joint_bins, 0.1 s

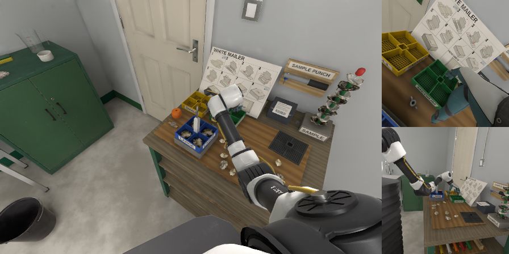R joints 25 19 80 -8 -78 45, 538 -446 97, 0 0 -100, 65 -76 0, 96, tips 15 -12 123, 23 106 124, 6 106 126, -10 40 66, -21 39 59. Torso joints 445. Base. Head -24 49. Camera 63 -36 694, 60 -26 -76, -41 -91 0

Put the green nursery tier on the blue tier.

130 128 121 123 125 140 255 128 128 128 128 128 128 128 128 128 128 128 128 128 128 128 128 128 128 128 128 128
